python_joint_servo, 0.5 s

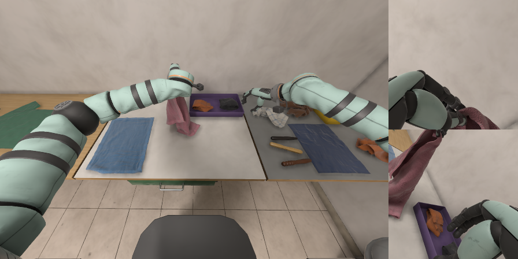R joints 55 72 -44 104 94 -51 20, 552 -236 1084, 21 15 -97, 78 57 26, 37, tips 13 14 104, 18 64 105, 3 64 105. L joints 80 33 -63 88 41 -106 117, 653 80 1153, 60 17 -78, -75 -22 -62, 0, tips 11 -32 105, 18 -44 106, 3 -45 106. Torso joints 310. Base. Head 0 45. Camera 107 -2 1437, 66 0 -75, 0 -100 0
right.servo_j([0.952, 1.265, -0.769, 1.808, 1.633, -0.883, 0.342])
right.gripper.move(0.037)
right.move_thumb(0.013, 0.014, 0.104)
right.move_index(0.018, 0.064, 0.105)
right.move_middle(0.003, 0.064, 0.105)
left.servo_j([1.405, 0.570, -1.108, 1.541, 0.710, -1.850, 2.040])
left.gripper.move(0.000)
left.move_thumb(0.011, -0.032, 0.105)
left.move_index(0.018, -0.044, 0.106)
left.move_middle(0.003, -0.045, 0.106)
torso.move(0.310)
base.move(0.000, 0.000, 0.000)
head.move(-0.001, 0.787)

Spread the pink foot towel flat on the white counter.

right.servo_j([0.950, 1.263, -0.770, 1.807, 1.632, -0.881, 0.340])
right.move_thumb(0.012, 0.014, 0.104)
right.move_index(0.017, 0.064, 0.105)
left.servo_j([1.376, 0.596, -1.188, 1.461, 0.585, -1.680, 2.042])
left.move_thumb(0.019, -0.073, 0.078)
left.move_index(0.015, -0.015, 0.089)
left.move_middle(0.004, -0.030, 0.097)
torso.move(0.311)
head.move(-0.002, 0.788)
